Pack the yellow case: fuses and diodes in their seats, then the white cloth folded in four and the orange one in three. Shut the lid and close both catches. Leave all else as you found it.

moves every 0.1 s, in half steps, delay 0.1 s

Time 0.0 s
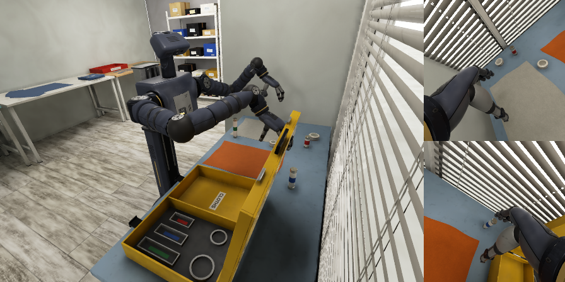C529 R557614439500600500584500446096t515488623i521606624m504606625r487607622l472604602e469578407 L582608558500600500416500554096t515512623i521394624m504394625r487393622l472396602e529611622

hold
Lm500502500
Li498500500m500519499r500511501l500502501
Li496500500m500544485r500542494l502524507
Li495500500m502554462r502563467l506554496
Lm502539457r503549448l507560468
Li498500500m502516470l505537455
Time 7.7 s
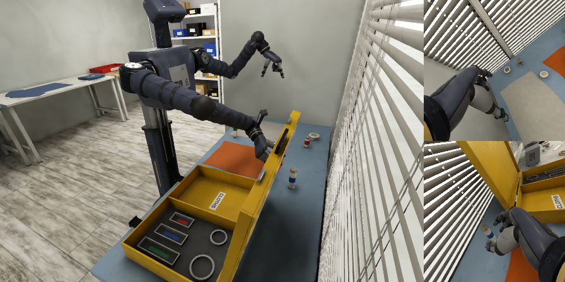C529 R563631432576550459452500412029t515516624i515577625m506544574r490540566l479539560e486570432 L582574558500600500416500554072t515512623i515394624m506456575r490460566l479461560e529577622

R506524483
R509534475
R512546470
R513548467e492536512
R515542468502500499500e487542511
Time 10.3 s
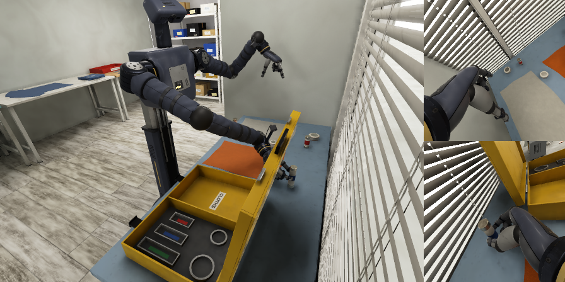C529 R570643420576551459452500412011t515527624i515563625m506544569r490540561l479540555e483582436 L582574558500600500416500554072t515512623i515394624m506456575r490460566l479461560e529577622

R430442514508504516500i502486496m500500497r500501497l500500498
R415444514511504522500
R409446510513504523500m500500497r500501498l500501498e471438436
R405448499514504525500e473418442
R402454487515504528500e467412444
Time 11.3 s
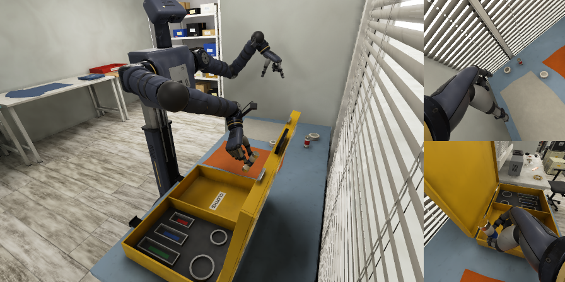C529 R525621416545585472448500415011t515528624i516564625m506545562r490542557l478542551e465549404 L582574558500600500416500554072t515512623i515394624m506456575r490460566l479461560e529578622

R418498429520500535500
R419506426520500535500
R423510425520500533500
R425514424519500531500
R425516424521500531500
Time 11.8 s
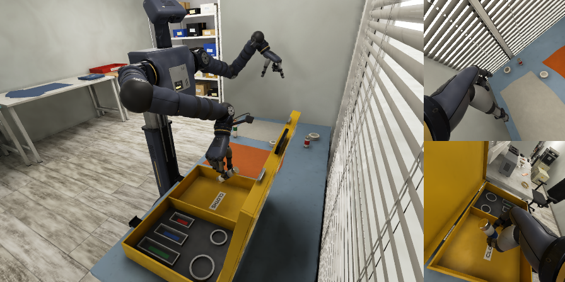C529 R502622398516598490448500415011t515528624i516564625m506545562r490543556l478542551e443544393 L582574558500600500416500554072t515512623i515394624m506456575r490460566l479461560e529578622

R423522425520498533500
R422524428520498533500
R424526431519498531500
R421528435519496531500
R418530438517496532500
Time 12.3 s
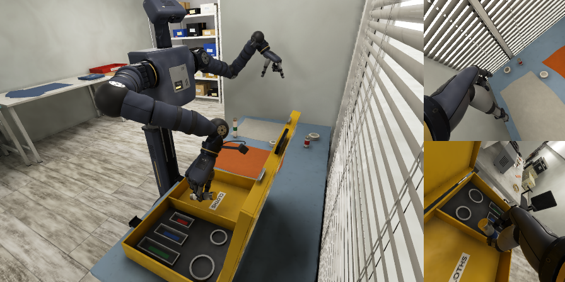C529 R481628379487599508449500414011t515528624i516564625m506545562r490543556l478542551e429545389 L582574558500600500416500554072t515512623i515394624m506456575r490460566l479461560e529578622

R416530440517496532500
R423530451515496528500
R433526460514498525500
R452516472509498518500
R472510483504498511500
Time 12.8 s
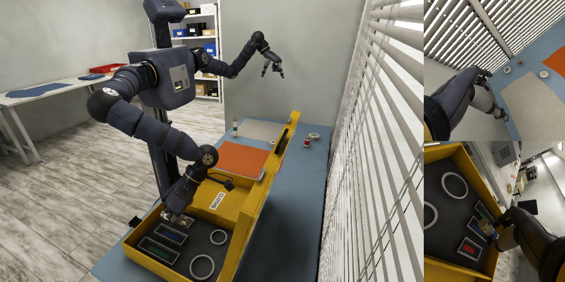C529 R460636365461589522451501413012t516528624i516564625m506545562r490543556l478542551e423549388 L582574558500600500416500554072t515512623i515394624m506456575r490460566l479461560e529578622

R486504492
hold
R501498502500500500500
R503498501
hold
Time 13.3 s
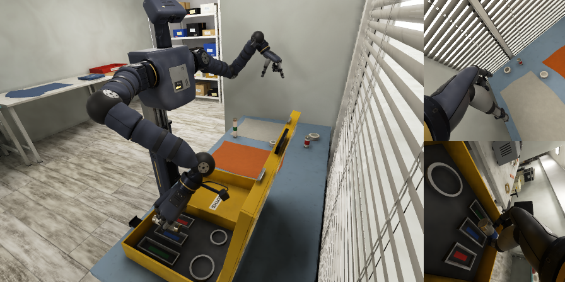C529 R455637363456587524452500412012t516528624i516564625m506545562r490543556l478542551e423550388 L582574558500600500416500554072t515512623i515394624m506456575r490460566l479461560e529578622

R500504500t502515495i501486495
R501512502499500498500
R500522504
R500532504499500496500
R500536504
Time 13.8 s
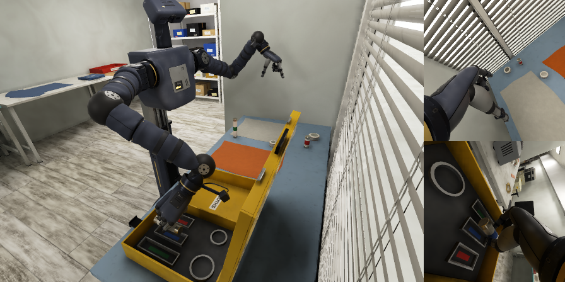C529 R455640363457587524452500412011t517528624i515564625m506545562r490543556l478542551e424551388 L582574558500600500416500554072t515512623i515394624m506456575r490460566l479461560e529578622

R500534504497500497500
R499528503
R499520503
R500512500
R500506500t500511497i501489497
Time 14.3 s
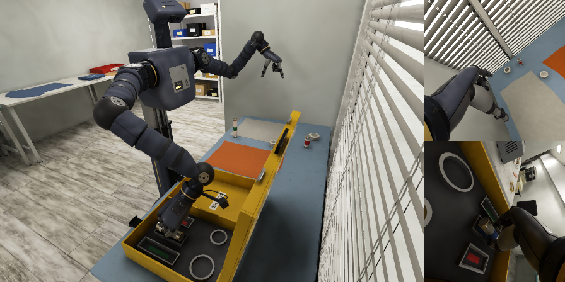C529 R455648364459588522452500412011t517528624i515564625m506545562r490543556l478542551e425555389 L582574558500600500416500554072t515512623i515394624m506456575r490460566l479461560e529578622

R500502500t500504499i500496499
Rt500499500i500501500
Rt500498500i500502500
Rt500497500i500503500
Ri500502500
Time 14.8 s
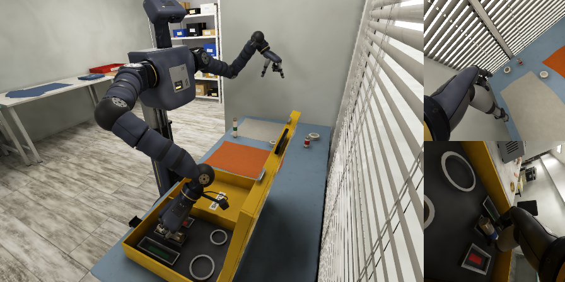C529 R456649364459588522452500412014t517526624i515566625m506545562r490543556l478542551e426555389 L582574558500600500416500554072t515512623i515394624m506456575r490460566l479461560e529578622

Rt500499500i500503500m500499503r500499502l500499501
Rt499500500m500499507r500498505l500500503
Rm500498507r500499504l500499504
Ri500501500m500500503r500498506
Rm500500502r500499505l501498504
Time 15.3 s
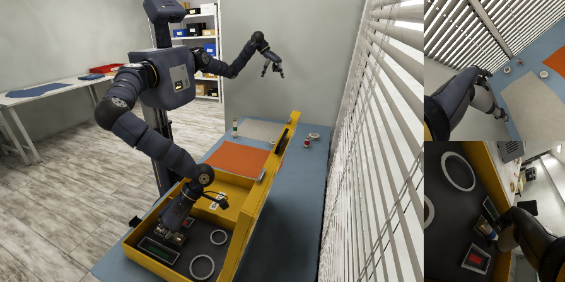C529 R455649364459588522452500412017t516524624i515569625m506543568r490542560l478541554e426555389 L582574558500600500416500554072t515512623i515394624m506456575r490460566l479461560e529578622

Rm500500502r500499504
Rm500500502r500500502l501499503
Rm500500502
R500492500m500500502r500500501
R500482500m500500502l500500501
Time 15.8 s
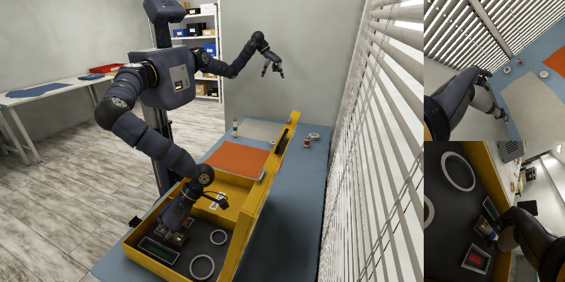C529 R455649364459588522452500412017t516524624i515570625m506543571r490540565l479539559e426555389 L582574558500600500416500554072t515512623i515394624m506456575r490460566l479461560e529578622

R501466504m500500502
R506454510501498497500t499495500i500505500m500501502
R517448526502496493500t499486500i500513500
R528452543501492491500t500485500i500514500
R541462566502488488500e499476498
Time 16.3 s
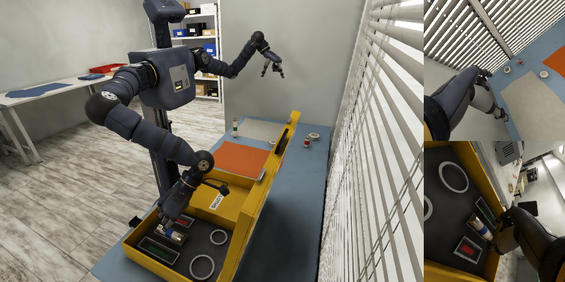C529 R458639368461590522454502411031t515516624i515579625m507543574r490540566l478539560e422551388 L582574558500600500416500554072t515512623i515394624m506456575r490460566l479461560e529578622

R551474581502486484500
R559480591503484481500
R562484592503482481500
R564486591503482481500
R564488591503482481500
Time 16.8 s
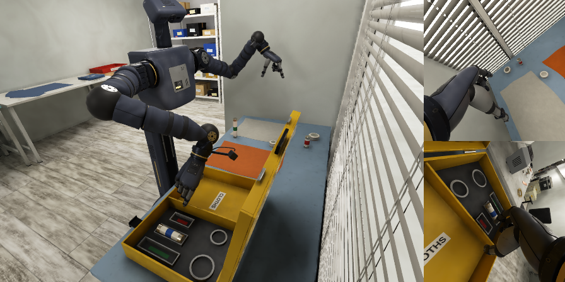C529 R473632390472594518469509405041t515508624i515585625m506544574r490540566l478539560e424547388 L582574558500600500416500554072t515512623i515394624m506456575r490460566l479461560e529577622

R566490590503480480500
R567492590503480480500e553496509
R567494590503480480500e561496513
R569494587503478481500
R570496586503476481500
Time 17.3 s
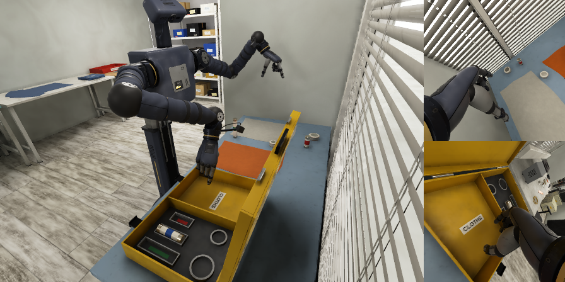C529 R491630414487598516489515402041t515508624i515585625m506544574r490540566l478539560e437546391 L582574558500600500416500554072t515512623i515394624m506456575r490460566l479461560e529577622

R570498586503476480500
R570502584503476480500
R572502584503476480500
R573502583503476481500
R573504583503474481500
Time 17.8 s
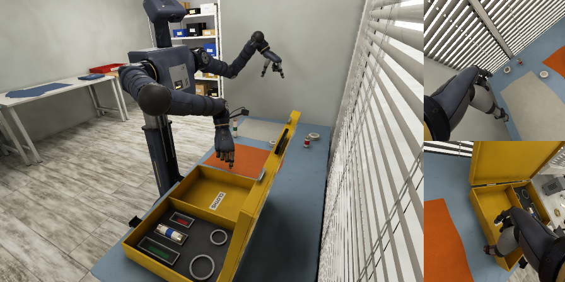C529 R510630437500599517514517402041t515508624i515585625m506544574r490540566l478539560e455549397 L582574558500600500416500554072t515512623i515394624m506456575r490460566l479461560e529577622

R575506582503474480500
R575508580503474480500
R575510580503472481500e557512546
R574510578503470481500
R576510578503470481500
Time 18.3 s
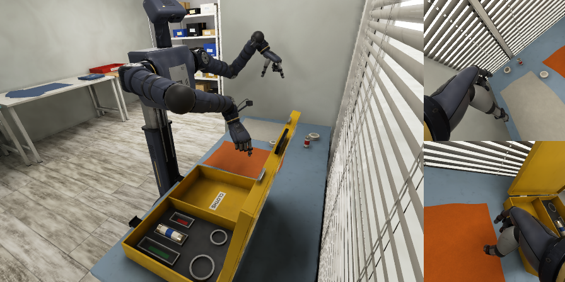C529 R531632459512597521540515410041t515508624i515585625m506544574r490540566l478539560e471554409 L582574558500600500416500554072t515512623i515394624m506456575r490460566l479461560e529577622

R576512578503472481500
R576514578505472481500
R576514578505470481500
R576514578505468481500
R576516578506468483500
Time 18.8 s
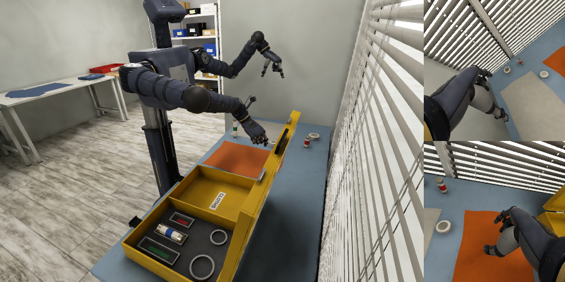C529 R551635481520593530565510425041t515508624i515585625m506544574r490540566l478539560e482559422 L582574558500600500416500554072t515512623i515394624m506456575r490460566l479461560e529577622

R576516578506468483500
R575516576506470483500e515550550
R568514568506472483500e505568545
R557514557505476485500e496568540
R541510540505484490500e498548533
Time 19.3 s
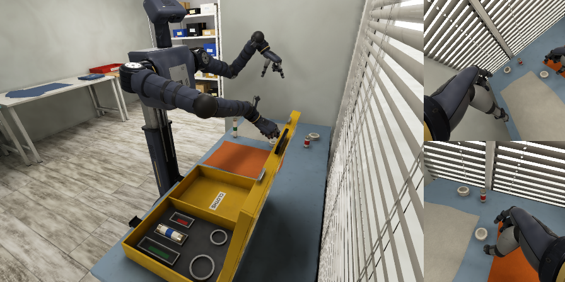C529 R571639502523588541584502446041t515508624i515585625m506544574r490540566l478539560e488570436 L582574558500600500416500554072t515512623i515394624m506456575r490460566l479461560e529577622

R526506522504490494500e498530522
R512502508
hold
R499500498499500498500
hold
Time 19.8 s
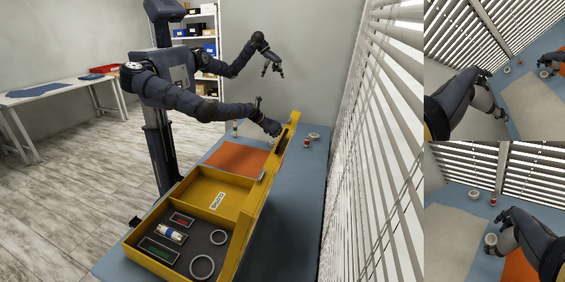C529 R575640507524587544588501452041t515508624i515585625m506544574r490540566l478539560e488577442 L582574558500600500416500554072t515512623i515394624m506456575r490460566l479461560e529577622

hold
R500506500
R500514500e493522505
R500526500e486538508
R501536497e484546513
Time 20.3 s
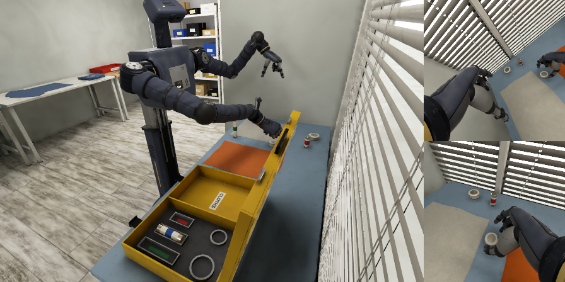C529 R575642507524587544588500452041t515508624i515585625m506544574r490540566l478539560e487579442 L582574558500600500416500554072t515512623i515394624m506456575r490460566l479461560e529578622

R502540499e481546516
R500542500e483538517
R498536501e489528515
R498526501t500506500i500495500e492520512
R500516500t500507500e495514509
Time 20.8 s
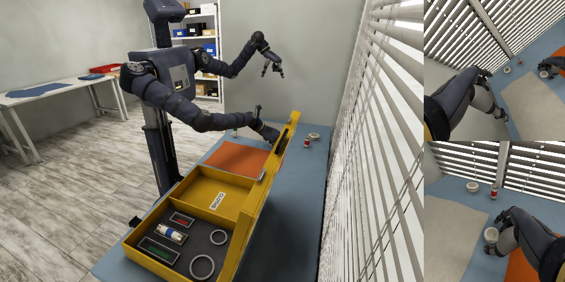C529 R575652507524587544588500452041t515509624i515585625m506544574r490540566l478539560e483589446 L582574558500600500416500554072t515512623i515394624m506456575r490460566l479461560e529577622

R500508500i500495500
R500504500t500504500i500495500
Rt500503500i500495500
Rt500503500i500495500
Rt500503500i500495500
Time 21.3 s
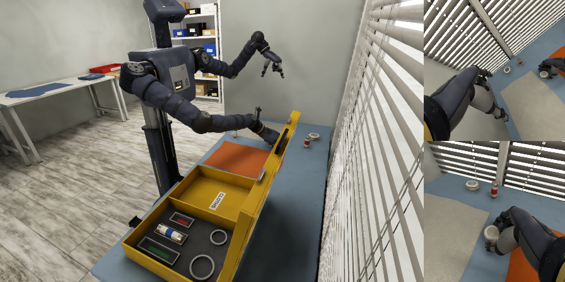C529 R576654507524587544588500452028t515517624i515576625m506544574r490540566l478539560e483591447 L582574558500600500416500554072t515512623i515394624m506456575r490460566l479461560e529578622

Rt500503500i500495500
Rt500504500i500495500
Rt500501500i500499500
Rt500506500i501493499m500500499r500500499l500500499
Rt501512498i502487497m500500497r500500497l501500497
Rt501515497i502484496
R500498500t501515497m500500497r500500497l501501497
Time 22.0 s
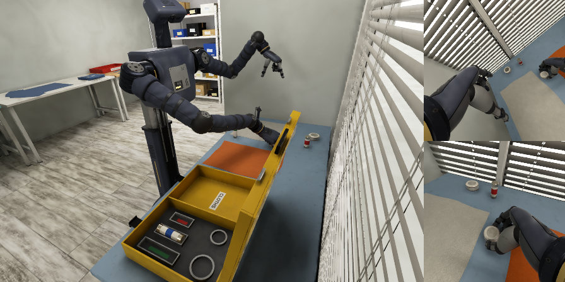C529 R576654507524587544588500452023t515520624i516571625m507544572r490540564l479539558e483591447 L582574558500600500416500554072t515512623i515394624m506456575r490460566l479461560e529578622

R500492500t501516497i501484497m500500497r500500497l501501497
R499482498m500500497r500500497
R493466488m500500497r500500497l500500498
R487452473
R477442453498500501500t501517497i502484496m500500497r500501497l500500498
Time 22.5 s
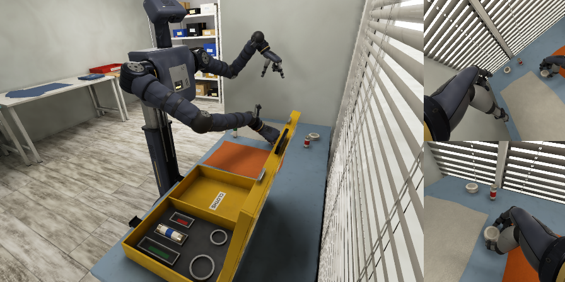C529 R575649505524587544588500452023t515520624i515571626m507544568r490540560l479540554e483590445 L582574558500600500416500554072t515512623i515394624m506456575r490460566l479461560e529578622

R468440435
R461442423499500503500m500500497l500501498
R456444416497500503500r500501499
R455448412
R453452409499500503500m500501499r499501499l500501499
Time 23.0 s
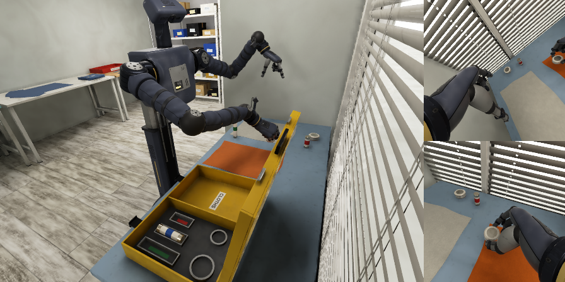C529 R565634487523588542587500452023t515520624i514571626m507544564r490541557l478541551e476581425 L582574558500600500416500554072t515512623i515394624m506456575r490460566l479461560e529578622

R453458407499502503500
R453460407
R450464406498504501500
R450468406498504501500
R450472406499504503500
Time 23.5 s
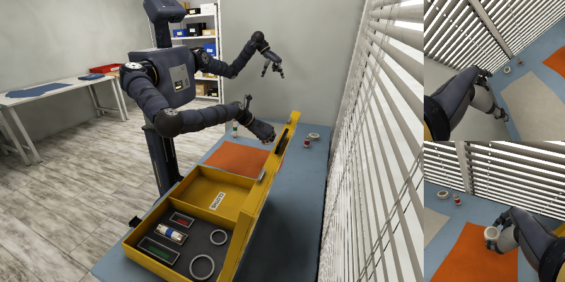C529 R553624462524589540586500449023t515520624i514571626m507545563r490542556l478542551e460572405 L582574558500600500416500554072t515512623i515394624m506456575r490460566l479461560e529578622

R449474404499506503500
R449478404500506500500
R447482405500506500500
R447484403500506500500
R447486403500508500500
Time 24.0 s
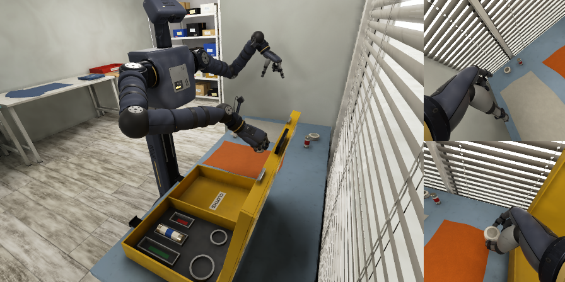C529 R539618436525589538583500445023t515520624i514571626m507545563r490542556l478542551e439564393 L582574558500600500416500554072t515512623i515394624m506456575r490460566l479461560e529578622

R447492403500508500500
R445496404500508500500
R445500404500510500500e424474493
R443502404500512500500
R444506406500512500500t500516496r500501499
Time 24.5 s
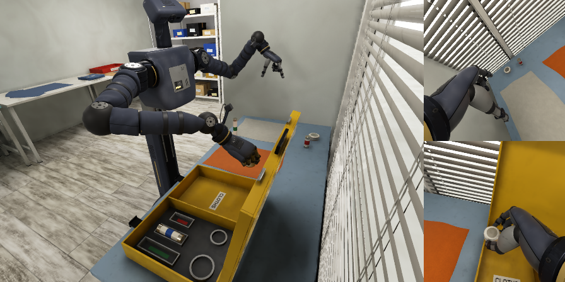C529 R525616410529589536578500438023t515520624i514571626m507545563r490542556l478542551e417558389 L582574558500600500416500554072t515512623i515394624m506456575r490460566l479461560e529577622

R444512406500512500500
R444518406502514499500
R442522407502516499500
R443528411501516497500
R442534413501516497500
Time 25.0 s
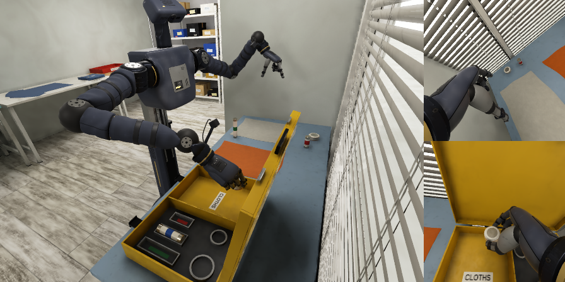C529 R511621384534588533570500428023t514520624i514571626m507545563r490543556l478542550e401556390 L582574558500600500416500554072t515512623i515394624m506456575r490460566l479461560e529578622

R442544418501518497500
R443548421502522499500
R449550432502520499500
R458546443501518497500
R470536462501514497500
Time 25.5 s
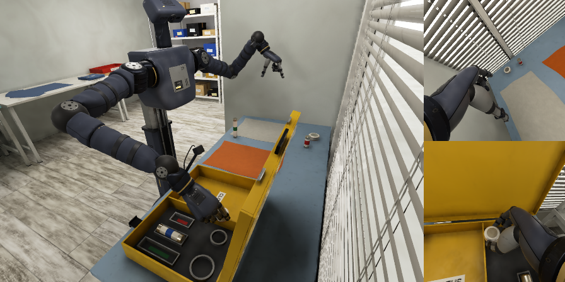C529 R497633364540587528557500418023t514520624i514571626m507545563r490543556l478542550e394557392 L582574558500600500416500554072t515512623i515394624m506456575r490460566l479461560e529578622

R482522477
R492510490500504500500
hold
hold
hold
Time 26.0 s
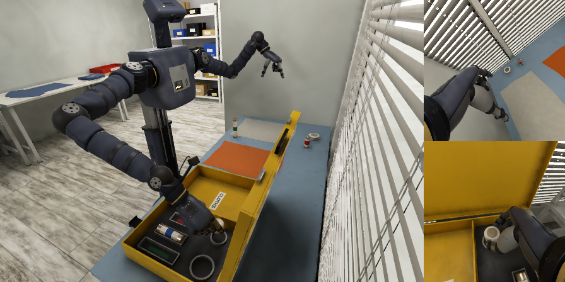C529 R493637359543587526552500414023t514520624i514571626m507545563r490543556l478542550e393558392 L582574558500600500416500554072t515512623i515394624m506456575r490460566l479461560e529577622

R500504500
R500512500
R503522501
R503530501
R500536500
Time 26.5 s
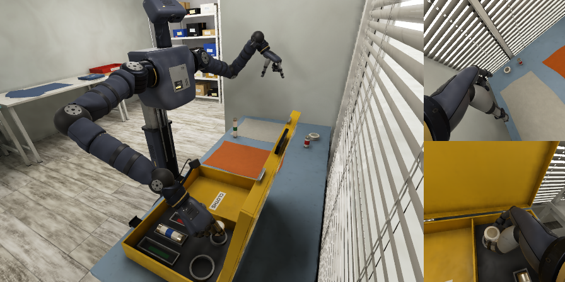C529 R494641360543587526552500415023t514520624i514571626m507545563r490543556l478542550e394560392 L582574558500600500416500554072t515512623i515394624m506456575r490460566l479461560e529577622

R500536500
R500528500
R500520500
R500510500
R498506501t501512498i502488497
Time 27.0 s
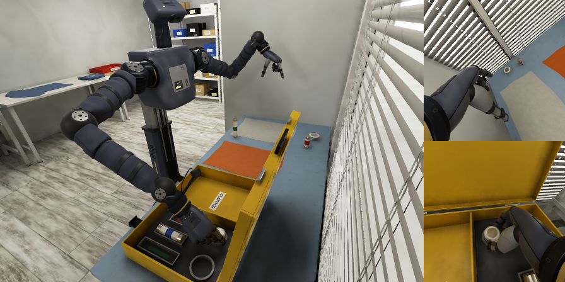C529 R494648359543587526552500415023t514520624i514571626m507545563r490543556l478542550e397564392 L582574558500600500416500554072t515512623i515394624m506456575r490460566l479461560e529577622

R500502500t500504499i500496499
Rt500499500i500501500
Rt500498500i500502500
Rt500497500i500503500
Rt500496500i500504500
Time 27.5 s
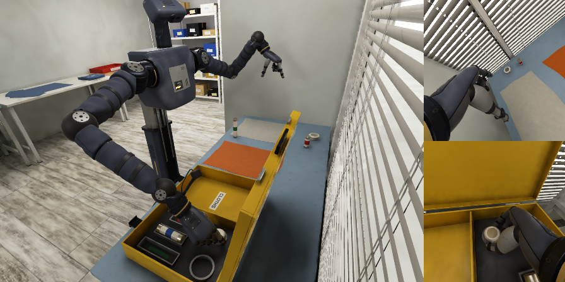C529 R494649359543587526552500414027t514517624i514573626m507545563r490543556l478542550e398564392 L582574558500600500416500554072t515512623i515394624m506456575r490460566l479461560e529577622

Ri500505500m500499505r500498504l501498502
Rt501500500i501503500m500500506r500499503l501498505
Rm500500506r500498506l500499504
Rm500500506r500499504l500499505
hold
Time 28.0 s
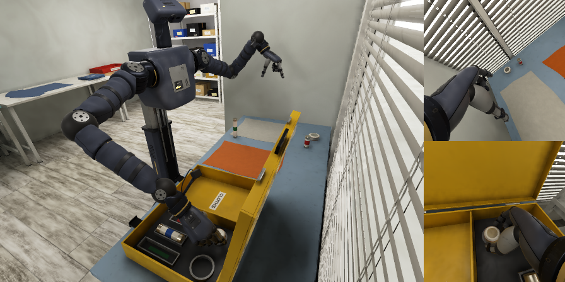C529 R494649359543587526552500414031t515515624i515578626m507544570r490541561l478540555e398564392 L582574558500600500416500554072t515512623i515394624m506456575r490460566l479461560e529577622

Rm500500503r500500502l501500504
Rr500500502l501500502
Rr500500502l500500502
R500492500r500500502l500500501
R498482501r500500502
R500466504e492474497
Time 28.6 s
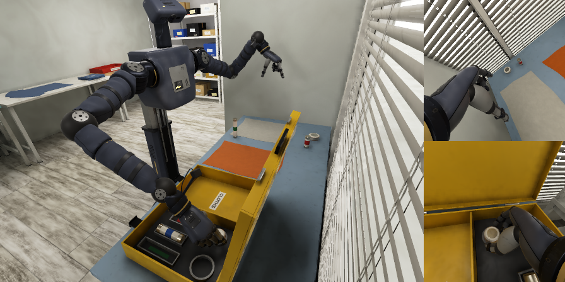C529 R494648359543587526552500414030t515516624i515578626m507544574r490540565l478539560e397564392 L582574558500600500416500554072t515512623i515394624m506456575r490460566l479461560e529577622

R504454509502498499500t500501500i500498500e488472498
R511448523504496499500i500499500e487472499
R515454544506494500500e487480501
R526462567509492501500
R532474586511490500500
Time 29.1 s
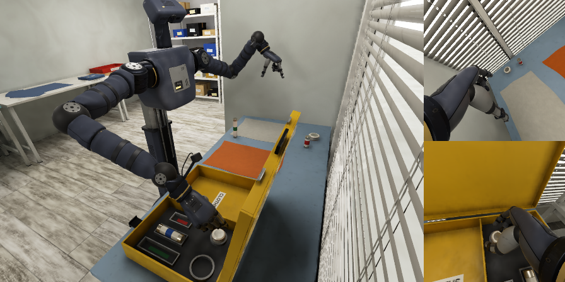C529 R496636366542586530554502416029t515516624i515577626m507544574r490540566l479539560e394558392 L582574558500600500416500554072t515512623i515394624m506456575r490460566l479461560e529578622

R534480596513488499500
R533484599514486499500
R531486602514486499500
R531488602514486497500
R528488603516486496500
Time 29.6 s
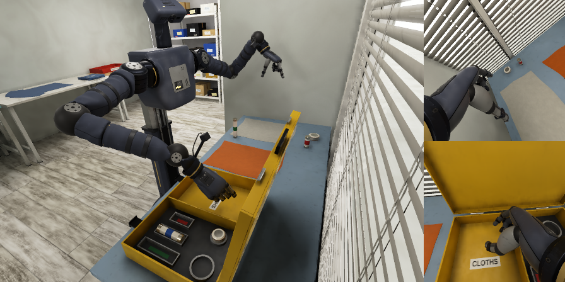C529 R505631393539581544563511424029t515516624i515577626m507544574r490540566l479539560e395558392 L582574558500600500416500554072t515512623i515394624m506456575r490460566l479461560e529577622

R526490604516484496500
R524492604516484496500e526512496
R522494605515484494500e528510495
R519494604515484494500
R518496605515484494500
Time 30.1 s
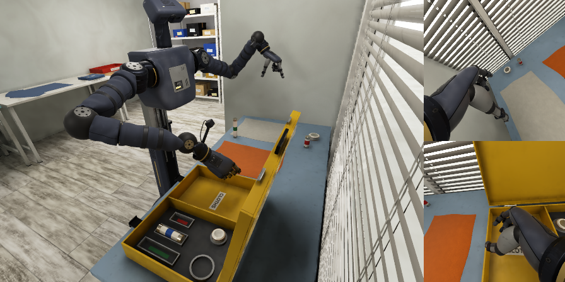C529 R511628421535572560574518435029t515516624i515577626m507544574r490540566l479539560e401561391 L582574558500600500416500554072t515512623i515394624m506456575r490460566l479461560e529578622

R516498606515484494500
R516498606516484492500
R514498606516484492500
R513498604515484490500
R511500605515482490500
